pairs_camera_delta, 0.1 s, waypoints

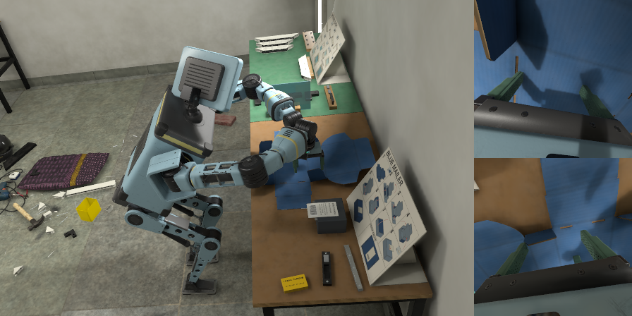R 309 43 1872, 16 77 62, -99 11 12, 102. L 275 -6 2049, 13 77 62, -2 63 -77, 109. Base. Camera 1326, -12 -77 -63

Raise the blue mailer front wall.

R: position x=-34 y=+0 z=+2 rotation rx=-0.1 ry=-1.2 rz=+1.3 grip=-1 | L: position x=+3 y=+10 z=+9 rotation rx=-0.3 ry=-0.5 rz=-0.5 grip=+1 | base forward=+0 left=+0 turn_left=+0.0
